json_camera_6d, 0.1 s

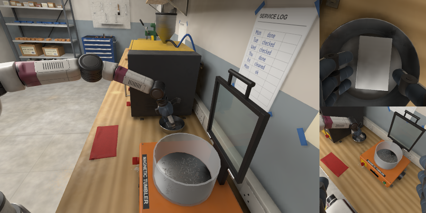R -262 -122 121, 53 26 81, 80 18 -58, 126, tips 0 -75 145, 23 74 147, 0 74 147, -23 74 147. L 66 93 888, 32 75 58, 30 50 -81, 57, tips 0 38 145, 23 -36 146, 0 -36 146, -23 -39 146. Camera 575, 4 -86 -51
{"right": {"position": [-0.262, -0.122, 0.121], "rotation": [0.297, -0.949, 0.110, 0.797, 0.183, -0.575], "gripper": 0.126, "thumb": [0.000, -0.075, 0.145], "index": [0.023, 0.074, 0.147], "middle": [0.000, 0.074, 0.147], "ring": [-0.023, 0.074, 0.147]}, "left": {"position": [0.066, 0.093, 0.888], "rotation": [0.901, -0.430, 0.062, 0.296, 0.503, -0.812], "gripper": 0.057, "thumb": [0.000, 0.038, 0.145], "index": [0.023, -0.036, 0.146], "middle": [0.000, -0.036, 0.146], "ring": [-0.023, -0.039, 0.146]}}

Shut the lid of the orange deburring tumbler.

{"right": {"position": [-0.262, -0.122, 0.120], "rotation": [0.297, -0.949, 0.110, 0.797, 0.182, -0.575], "gripper": 0.126, "thumb": [0.000, -0.075, 0.145], "index": [0.023, 0.074, 0.147], "middle": [0.000, 0.074, 0.147], "ring": [-0.023, 0.074, 0.147]}, "left": {"position": [0.064, 0.054, 0.861], "rotation": [0.907, -0.420, 0.020, 0.262, 0.526, -0.809], "gripper": 0.033, "thumb": [0.000, 0.026, 0.145], "index": [0.023, -0.025, 0.146], "middle": [0.000, -0.024, 0.146], "ring": [-0.023, -0.028, 0.146]}}
